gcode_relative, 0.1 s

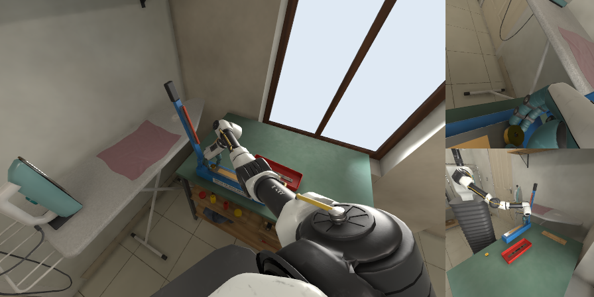R 542 -294 96, 0 0 -100, 26 96 0, 23, tips 15 26 124, 24 63 126, 7 64 126, -10 40 66, -21 39 59. Base. Head -33 46. Camera 60 -48 793, 58 -37 -72, -54 -84 0

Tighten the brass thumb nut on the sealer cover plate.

G91 G1 X0.0 Y0.0 Z0.0 A0.0 B0.0 C0.0 S6.6
M100 (thumb) 0.9 7.9 -2.4
M100 (index) 0.2 -3.3 -0.7
M100 (middle) -1.0 -2.2 -0.7
M100 (ring) 0.0 -0.1 -1.8
